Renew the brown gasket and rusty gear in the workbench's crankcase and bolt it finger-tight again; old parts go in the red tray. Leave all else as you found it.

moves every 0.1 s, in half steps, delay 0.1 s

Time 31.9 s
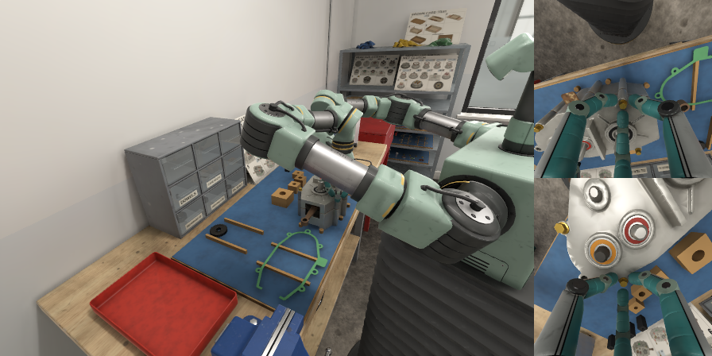C529 R546609470500600500405500531017t500484647i515509647m485508647e616561478 L550609419499600500474500403017t500516647i515492647m486491647e499539373

Rt500506500i494497500m505497500 L502498500t500494500i495503500m505503500
Rt500506500i494497500m505497500 Lt500494500i495503500m505503500
Rt500501499i499499499m505497500 Lt500499500i495503500m503501500
Rt500504498i495497497m504498498 Lt500496498i496502498m504502498
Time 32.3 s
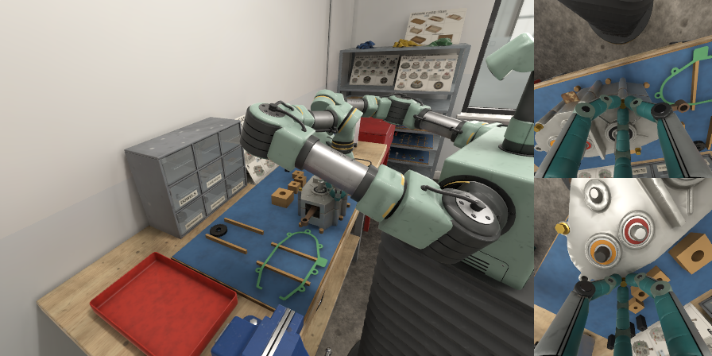C529 R546609470500600500405500531008t500489648i511507648m489506648e616561478 L550609419500600500474500403008t500511648i510494648m489494648e499539373

Rt500506496i492495495m507496495 Lt500494496i493504495m507504495
R502498498500492500500t500506497i493495496m505497496 L502500498500492500500i495503496m506504496
R502498498500452500500i494496497m504498498 L502498498500450500500t500495497i496502497m504503497
R502496498500406500500t500505498m504498498 L502496498500404500500
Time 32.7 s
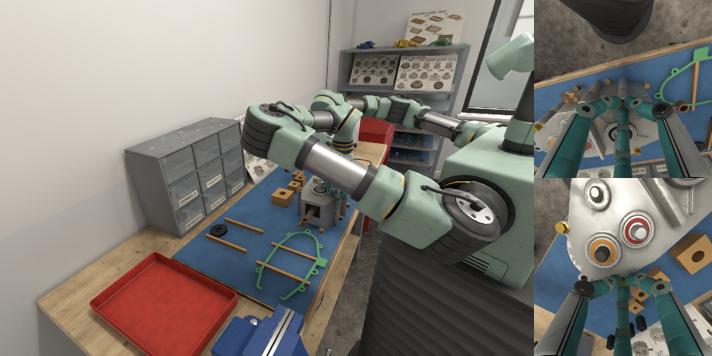C529 R546609470500600500404500528007t500489647i510506647m490505647e616561478 L550609419500600500476500403006t500511647i510495647m490494647e499540373

R502496500500370500500 L502496500500366500500
R502496500500358500500m505498497 L502496500500354500500
R502498498500354500500i494495497m506498497 L502496498502350500500i495503497m505503497
R502498498500354502500t500506497i493495496m506497497 L502496498502350500500t500495498i494503497m505504497
